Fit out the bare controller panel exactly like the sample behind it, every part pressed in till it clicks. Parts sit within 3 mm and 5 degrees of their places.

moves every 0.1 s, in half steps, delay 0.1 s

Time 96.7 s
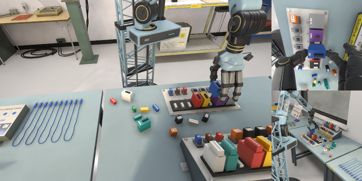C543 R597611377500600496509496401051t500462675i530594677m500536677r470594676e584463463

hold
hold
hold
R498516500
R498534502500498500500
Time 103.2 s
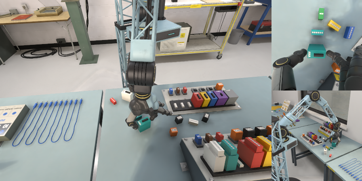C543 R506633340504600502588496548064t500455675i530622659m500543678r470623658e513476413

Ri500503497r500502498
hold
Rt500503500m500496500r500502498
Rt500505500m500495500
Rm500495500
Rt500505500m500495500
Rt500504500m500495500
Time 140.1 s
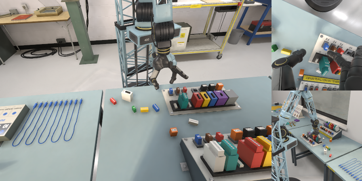C543 R533622394511599490593494535070t500452675i530624657m500546678r470622659e514448447

R371494484510562506500e488502499
R369494484510562504500e484504491
R371496484510562504500e481508485
R377498486510560502500e479512481
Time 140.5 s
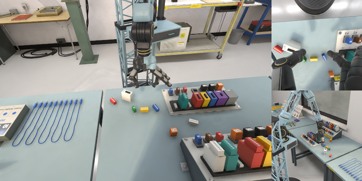C543 R507621391505600493600494492070t500452675i530624657m500546678r470624657e510448448

R397502487508550502500
R421504490506538502500
R448506494504524500500
R466508496502516500500
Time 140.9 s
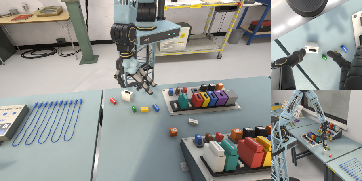C543 R487621389504600497592495460070t500452675i530624657m500546678r470624657e505451444

R480512497
R492514498500504502500
R498512500
R500508500
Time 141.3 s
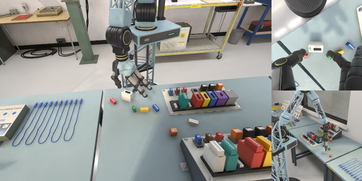C543 R484623388504600498589496455070t500452675i530624657m500546678r470625657e503453441

hold
hold
hold
hold
R500514500t500501500m500499500
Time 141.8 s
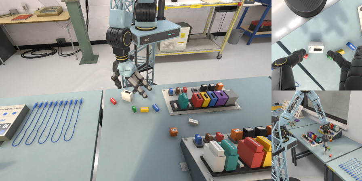C543 R484624388504600498589496455070t500452675i530624657m500546678r470625657e503453440

R500528502t500506500i500499501m500492499r500498502
R500540502t500501500i500500499m500499500r500501500
R498540502t500504500i500500499m500494500r500500501
R498528500t500499501i500502498m500502501r500500499
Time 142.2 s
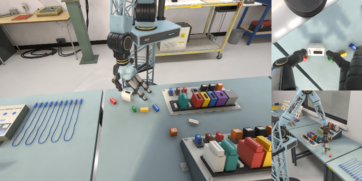C543 R484630389504600498589496455064t500455675i530622659m500542677r470625657e502456437

R500516500i500505496
Rt500499500r500501499
Ri500502498
hold
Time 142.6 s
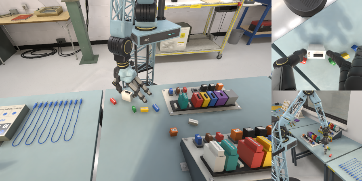C543 R484633389504600498589496455065t500454676i530625657m500543678r470625657e500458434

hold
Rt500503500m500496500
Rt500505500m500495500
Rm500495500
Rt500505500m500495500
Rt500505500m500495500
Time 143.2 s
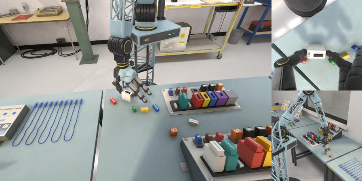C543 R484633389504600498589496455058t500458676i530624657m500539678r470624657e500458434

Rt500505499m500492498
Rt500517496i500495504m500473492r500495504
Rt500529491i500493506m500456482r500493506
R500490500t500533489i500492506m500452479r500492506
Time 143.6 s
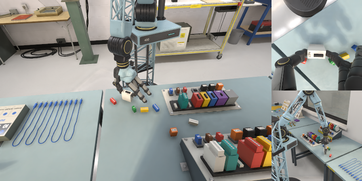C543 R484633389504600498589496455052t500460676i530622660m500536678r470622659e500458434

R500470500t500533489i500492506r500492506
R520456495500508500500t500532490i500492506m500455481r500492506
R553454487500524500500t500530490i500492505m500456482r500492505e547474530
R583466478500536500500t500529491i500492505m500458483r500492505e553480521
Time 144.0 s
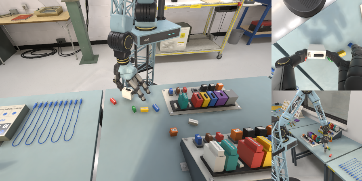C543 R486627388504600497587496452051t500461675i530612667m500535677r470612667e502455437

R595478475500542500500t500528491i500492505m500458484r500492505e559490511
R597488473500542500500i500492505m500459484r500492504
R599492473500542500500t500528492i500492504r500492504
R599494473500542500500m500459485r500493504
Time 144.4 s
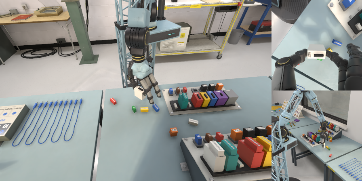C543 R505623383503600497570496429051t500461675i530602673m500535677r470602672e514453440

R597492475500542500500i500496502r500495503
R597494475500542498500i500496501r500496502
R599494475500542498500t500527492i500497501m500460485
R599496473500544500500
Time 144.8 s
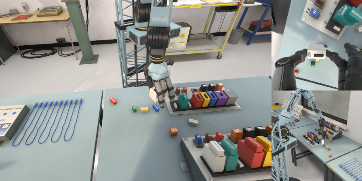C543 R524622378502600496545496411051t500461675i530595676m500536678r470596676e531454440

R601496475500544500500
R589500478500536500500
R567502483500528500500
R543506488500520500500
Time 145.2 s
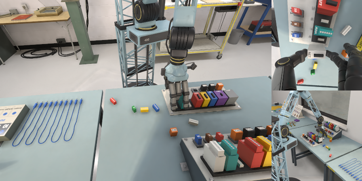C543 R543621373500600496519496402051t500461675i530595676m500536678r470595676e547457442

R530506491498514498500
R516508495
R506510498
R502510500500500500500
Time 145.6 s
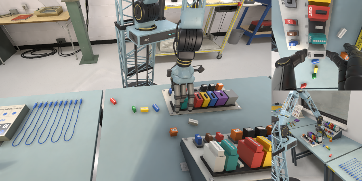C543 R549623372501600496511496401051t500461675i530595676m500536678r470595676e552459441

R500508500
R500504500
R500504500500502500500
hold
